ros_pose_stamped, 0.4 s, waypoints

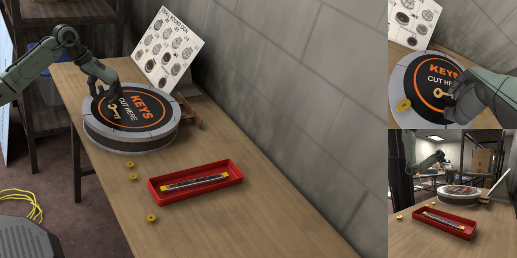R 477 35 135, -1 1 -100, 89 -45 -1, 33, tips 19 30 148, 31 82 150, 8 83 150, -13 49 80. Base. Camera 76 -1087 908, 48 65 -59, 86 -49 16
pose: {position: {x: 0.4773, y: 0.0349, z: 0.1350}, orientation: {x: -0.851, y: -0.525, z: 0.001, w: 0.006}}
gripper: {position: 0.0333}
thumb: {thumb_x: 0.0194, thumb_y: 0.0300, thumb_z: 0.1484}
index: {index_x: 0.0306, index_y: 0.0822, index_z: 0.1496}
middle: {middle_x: 0.0078, middle_y: 0.0826, middle_z: 0.1497}
ring: {ring_x: -0.0134, ring_y: 0.0486, ring_z: 0.0798}
base: {forward: 0.0000, left: 0.0000, turn_left: 0.000}

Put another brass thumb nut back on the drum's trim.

pose: {position: {x: 0.4848, y: -0.0954, z: 0.1346}, orientation: {x: -0.699, y: -0.716, z: -0.001, w: 0.001}}
gripper: {position: 0.0332}
thumb: {thumb_x: 0.0187, thumb_y: 0.0300, thumb_z: 0.1483}
index: {index_x: 0.0307, index_y: 0.0828, index_z: 0.1496}
middle: {middle_x: 0.0078, middle_y: 0.0831, middle_z: 0.1496}
ring: {ring_x: -0.0134, ring_y: 0.0486, ring_z: 0.0793}
